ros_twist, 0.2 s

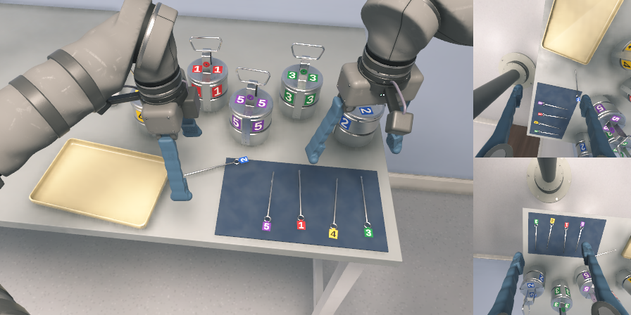R 491 0 998, 0 0 -100, -9 100 0, 124. L 514 274 956, -3 -12 -99, 99 -12 -2, 124. Camera 98 222 1490, 62 -5 -79, -7 -100 1

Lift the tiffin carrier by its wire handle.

right_twist: {linear: {x: 0.000, y: 0.000, z: 0.000}, angular: {x: 0.00, y: 0.00, z: 0.00}}
right_gripper: {position: 0.124}
left_twist: {linear: {x: 0.040, y: -0.038, z: 0.031}, angular: {x: 0.21, y: -0.02, z: 0.06}}
left_gripper: {position: 0.124}
